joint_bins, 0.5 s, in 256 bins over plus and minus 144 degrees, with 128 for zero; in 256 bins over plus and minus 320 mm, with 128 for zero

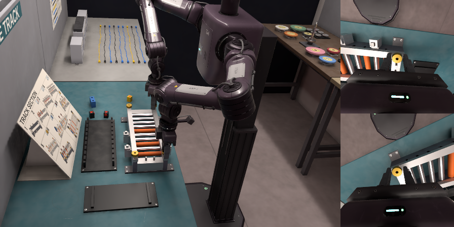R joints 108 19 -132 125 -51 -6 -154, 319 -89 87, 0 0 -100, 30 95 0, 33. L joints 85 73 -110 129 -71 -17 146, 319 271 87, 1 0 -100, -3 100 0, 33. Torso joints 857. Base. Camera 533 1241 898, -19 -82 -53, -98 17 8

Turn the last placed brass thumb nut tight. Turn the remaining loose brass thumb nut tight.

128 128 128 128 128 128 125 37 128 128 128 128 128 128 131 37 128 128 128 128
